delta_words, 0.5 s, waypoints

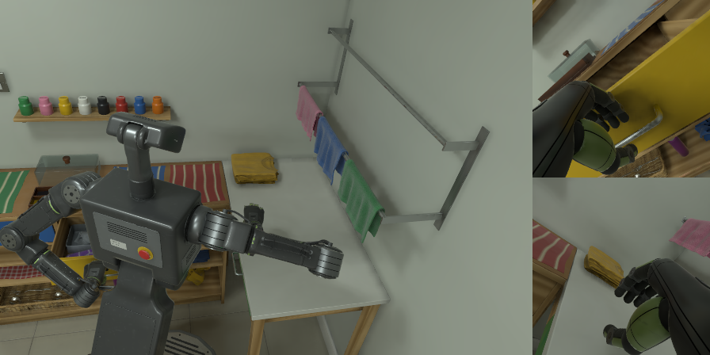R 30 1070 1126, -3 82 58, -4 -58 82, 39, tips 15 20 124, 21 74 125, 4 74 125, -13 75 121, -27 76 109. L -512 1286 983, -9 89 45, 16 46 -87, 30, tips 15 -24 124, 21 -69 126, 4 -70 125, -13 -70 122, -28 -72 109. Base. Camera 1383, 6 60 79, 100 -10 0

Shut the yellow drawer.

R right 0 tipaway 0 open 1t500500500i500500500m500500500r500500500l500500500 L left 4 down 30 away 17 tipaway 0 close 1t500500500i500500500m500501500r500501500l500501500
